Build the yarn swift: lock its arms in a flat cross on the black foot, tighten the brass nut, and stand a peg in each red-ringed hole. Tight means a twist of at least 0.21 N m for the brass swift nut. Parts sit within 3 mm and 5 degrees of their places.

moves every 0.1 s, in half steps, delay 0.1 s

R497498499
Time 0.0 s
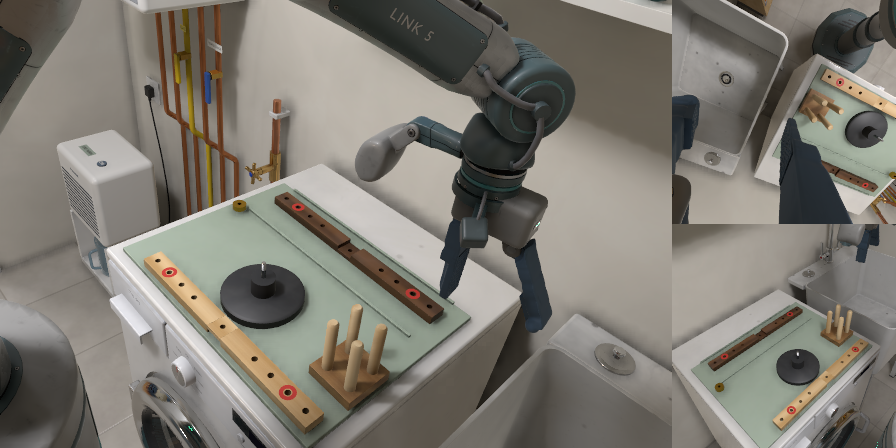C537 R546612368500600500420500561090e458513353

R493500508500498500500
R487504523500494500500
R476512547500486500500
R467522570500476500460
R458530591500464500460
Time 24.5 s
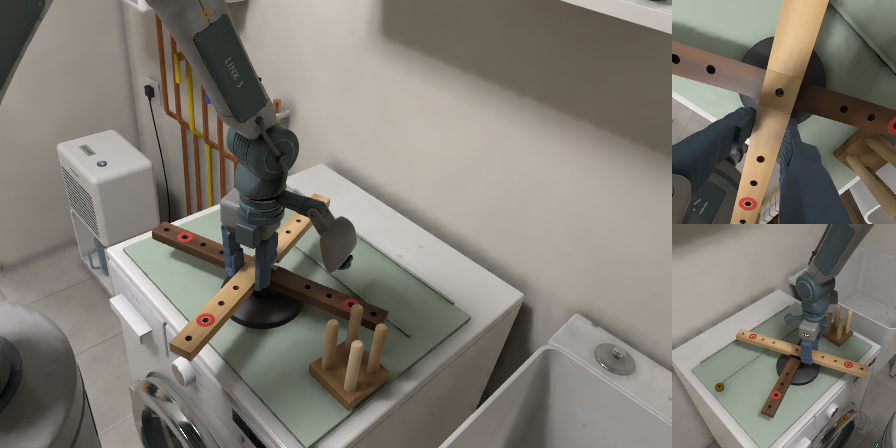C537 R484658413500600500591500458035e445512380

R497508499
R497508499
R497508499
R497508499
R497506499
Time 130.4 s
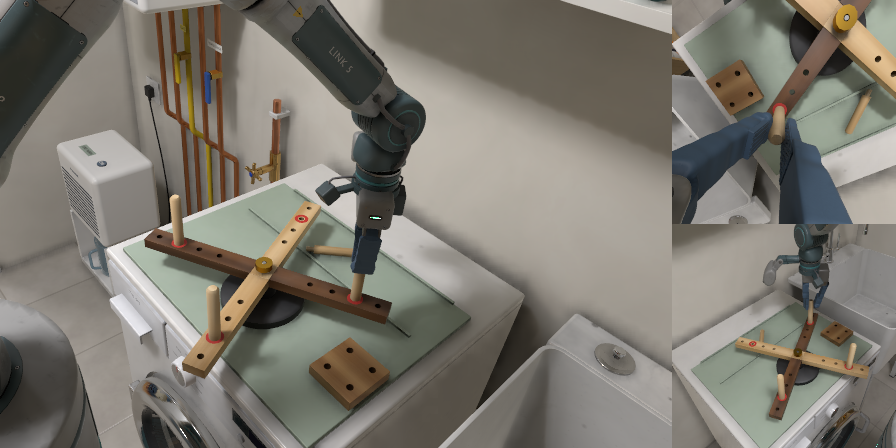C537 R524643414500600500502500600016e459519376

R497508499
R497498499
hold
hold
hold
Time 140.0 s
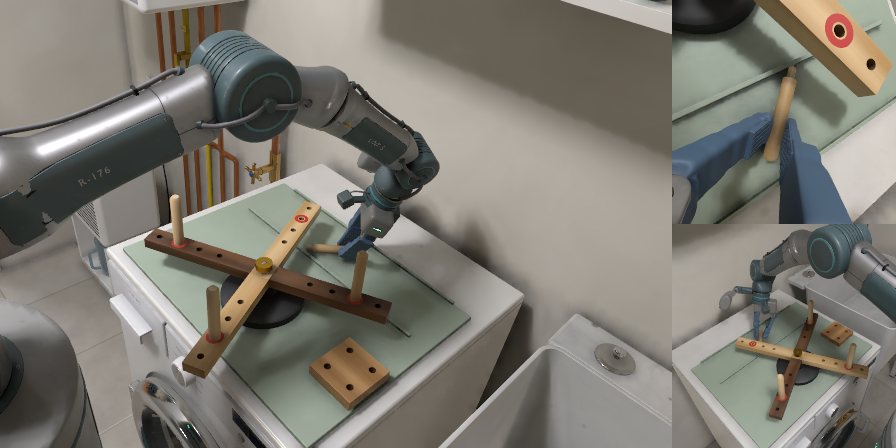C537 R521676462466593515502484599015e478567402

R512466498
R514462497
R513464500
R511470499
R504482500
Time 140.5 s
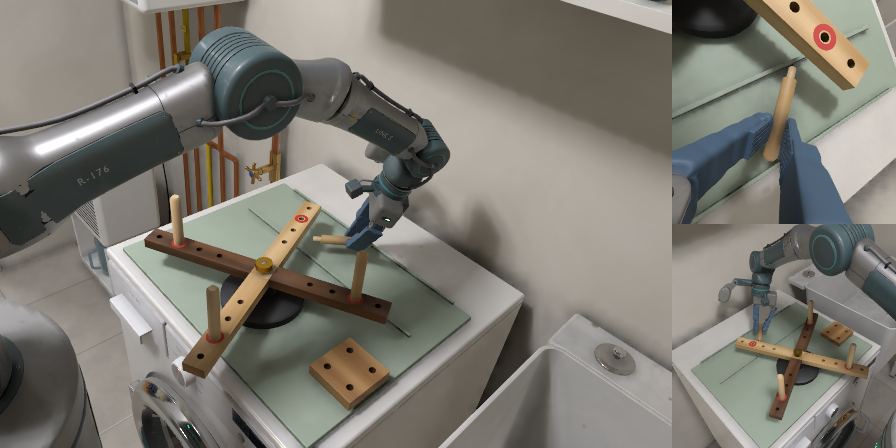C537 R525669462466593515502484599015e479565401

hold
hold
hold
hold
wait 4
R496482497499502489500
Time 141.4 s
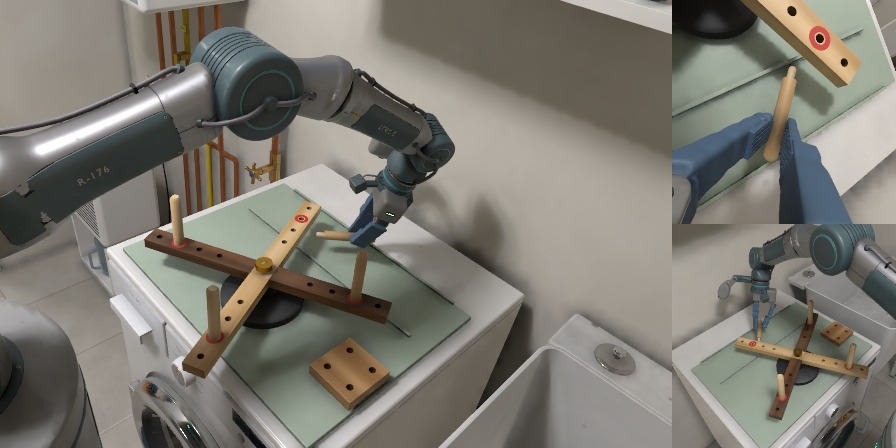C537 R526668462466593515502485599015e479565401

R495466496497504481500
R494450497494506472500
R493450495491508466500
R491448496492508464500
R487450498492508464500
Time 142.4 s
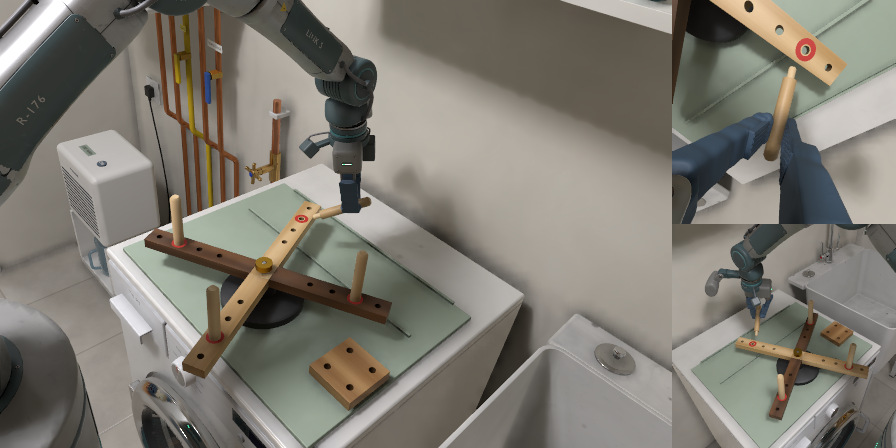C537 R522648461519598506508493599015e456532400

R478468501492508464500
R476470502492508464500
R476472502492510464500
R474476503492510464500
R474478503492508464500
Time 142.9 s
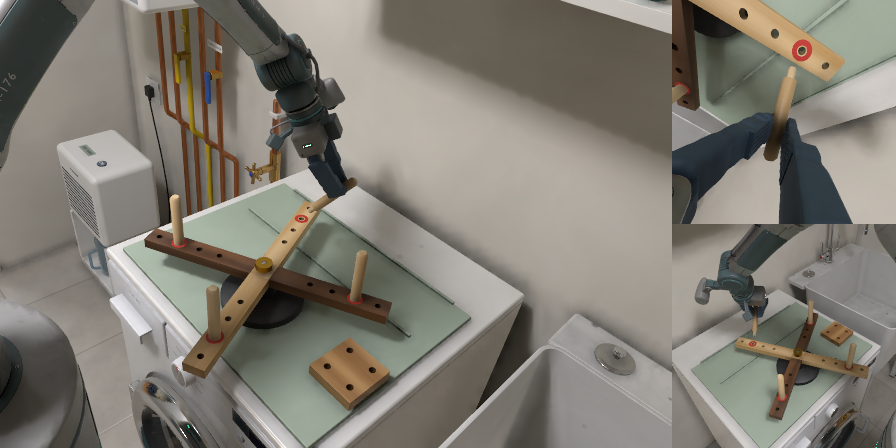C537 R516640462549587497513496599015e443524402

R473482505492508464500
R473484505492508464500
R472488504491508462500
R471490505493508463500
R471494505493508463500
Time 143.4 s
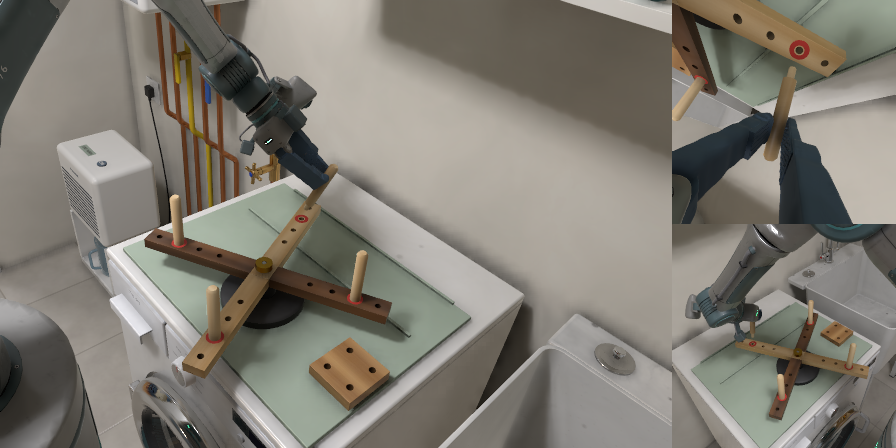C537 R509637464573567487519499598015e433526409

R472496504492510464500
R472500504492510464500
R472502504493508465500
R479504502494506472500
R487506500496504480500
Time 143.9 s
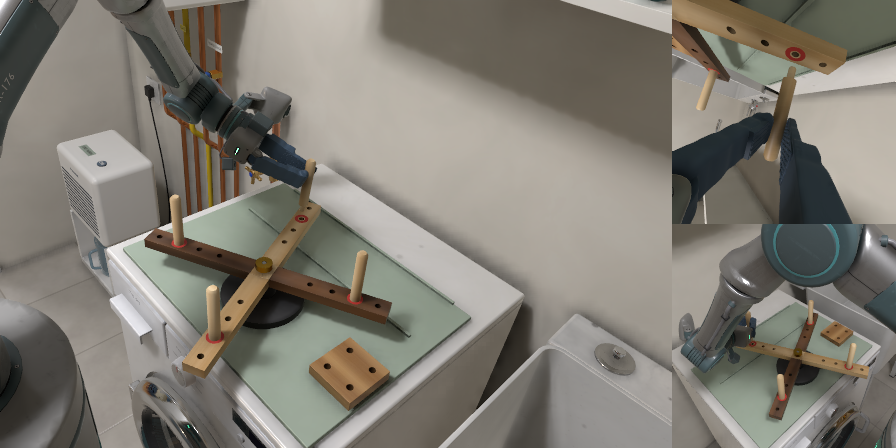C537 R501637465589540477526498597015e426536421

R492504498499502489500
R498500496
hold
hold
hold
hold
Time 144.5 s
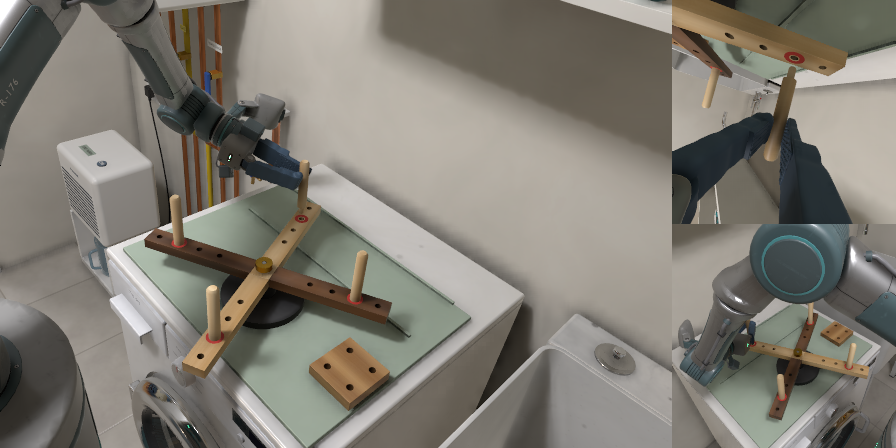C537 R500638466591534476527497596015e425541425

R503498496
R503500496
R503500496
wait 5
R500498496
R500502496
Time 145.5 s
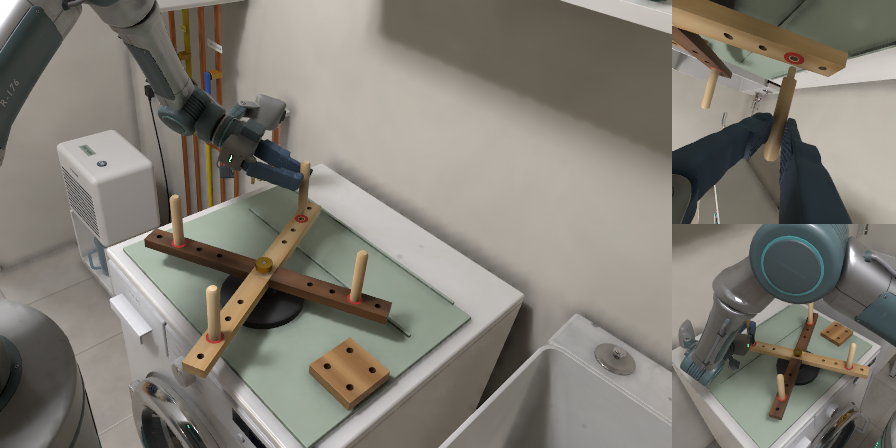C537 R501639466591534476527497596015e425541425

R498506496
R498508496
R498508496
R501506497
R501508497
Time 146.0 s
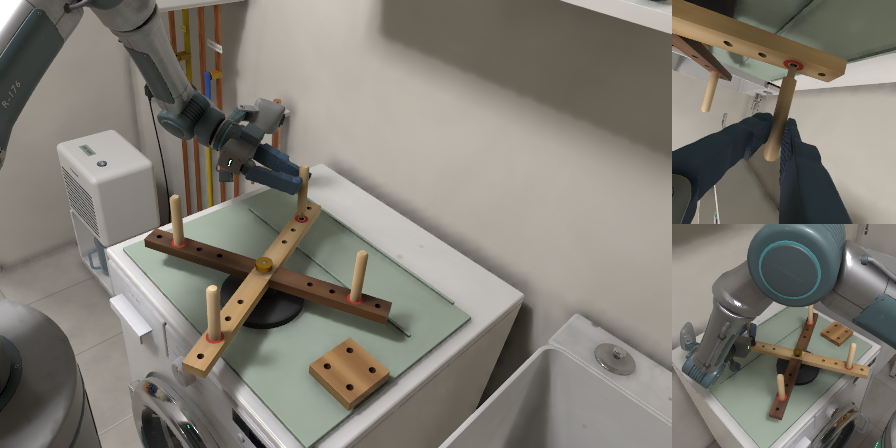C537 R500641465591534476527497596015e425542426

R501508497
R501508497
R499508498
R501508497
R500508496
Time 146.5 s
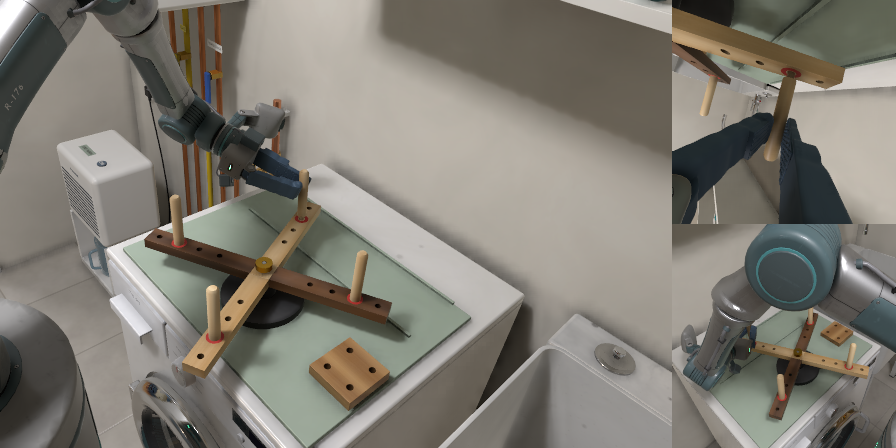C537 R500644465591534476527497596015e425544427

R500508496
R499508498
R499508498
R501508497
R501498497
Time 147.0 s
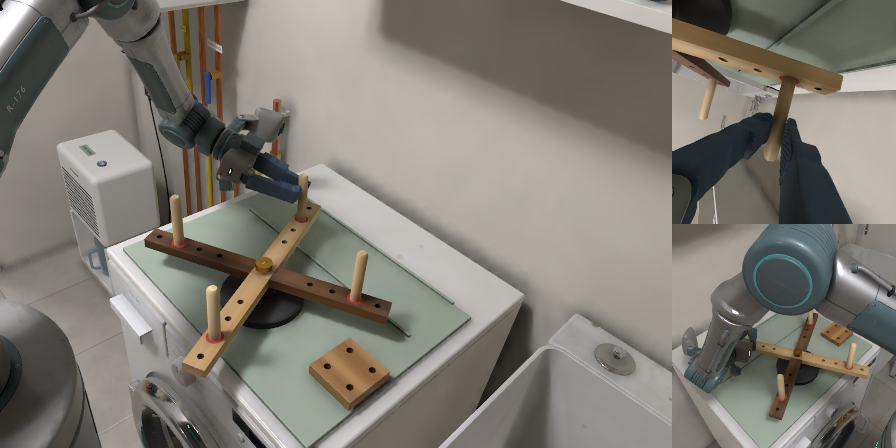C537 R500646465591534476527497596015e425546428

hold
hold
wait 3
R500498496500500500515
hold
hold
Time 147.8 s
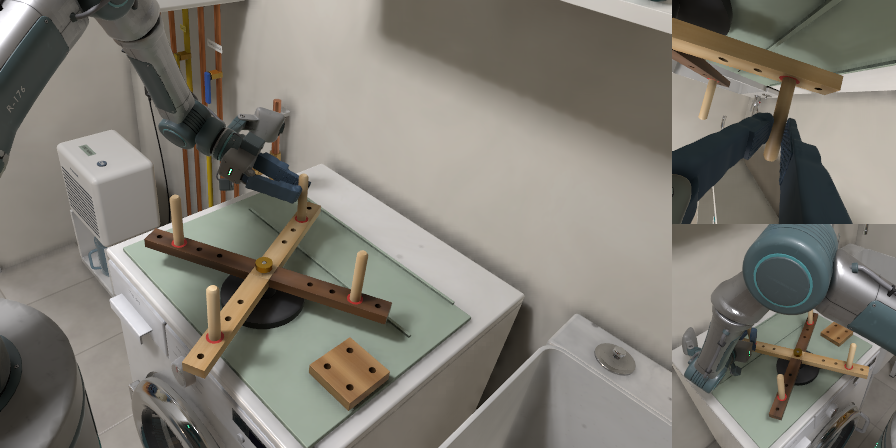C537 R500646465591534476527497596016e426546428

hold
R502496499
R501496502
R498494505
R485490506
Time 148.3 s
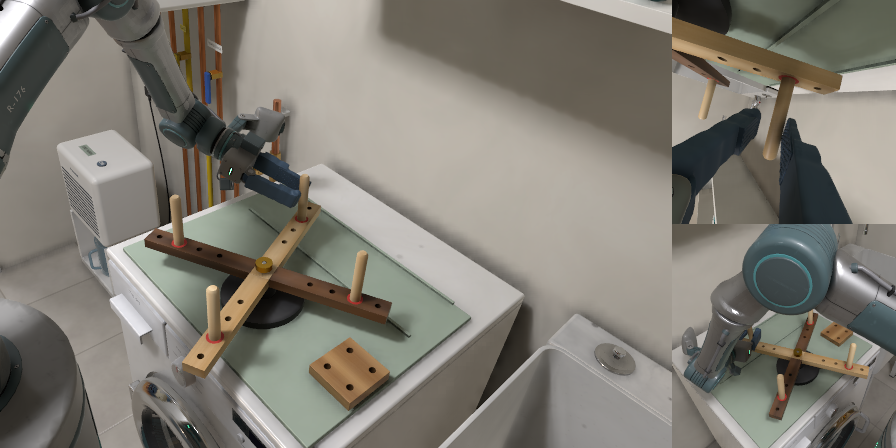C537 R500646466591534476527497596030e426546428

R472484506
R463478507
R459472508500500500540
R457464509500500500540
R453456510500500500540
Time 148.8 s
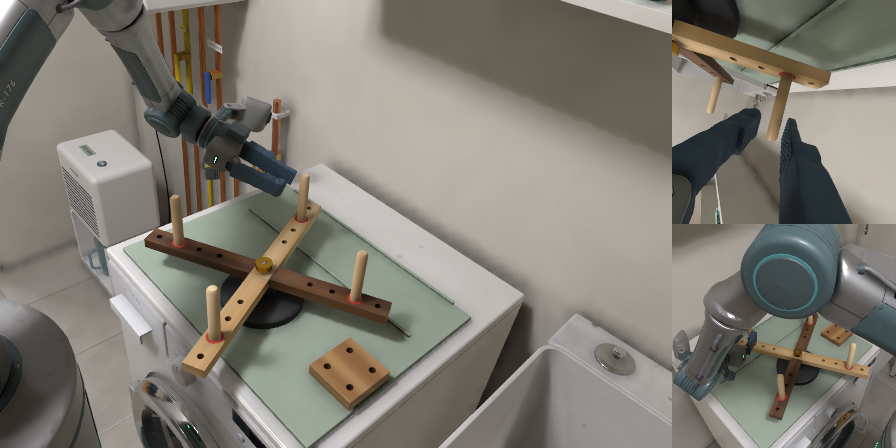C537 R492641469591534476527497596033e421543428

R452448508500500500538
R453444510
R463452507
R475466504
R489482501
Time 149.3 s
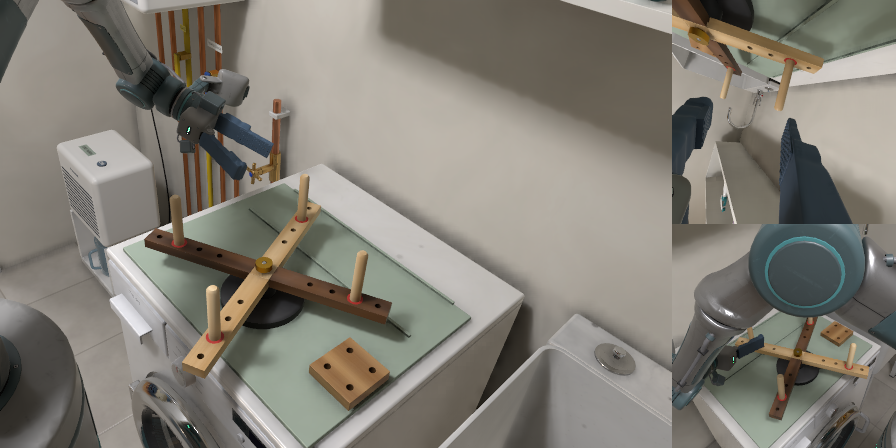C537 R481629471591534476526498596080e413536424

R497494499
hold
hold
hold
hold
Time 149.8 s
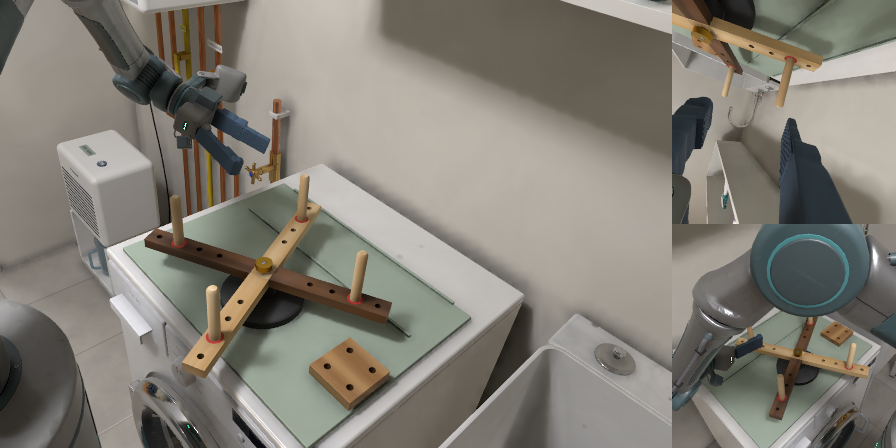C537 R480628472591534476526498596080e412535424

hold
hold
hold
hold
hold
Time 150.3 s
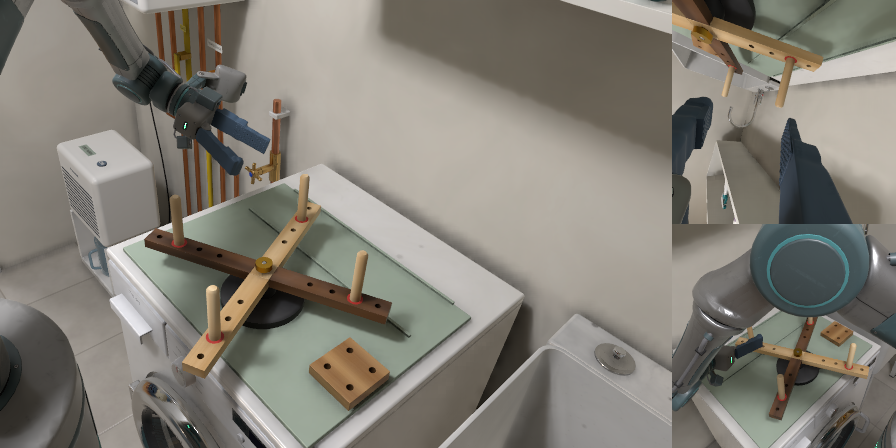C537 R480628472591534476526498596080e412535424

done
